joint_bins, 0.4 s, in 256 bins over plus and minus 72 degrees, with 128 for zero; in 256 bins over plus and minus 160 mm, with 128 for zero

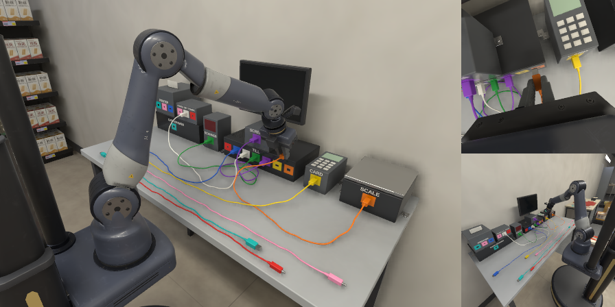R joints 22 29 83 16 43 -31, 581 -165 125, 47 1 -88, 0 -100 -1, 15. Torso joints 437. Base. Camera -187 -618 551, 67 60 -44, 67 -74 0

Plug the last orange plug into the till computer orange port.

128 130 130 128 123 127 0 128 128 128 128
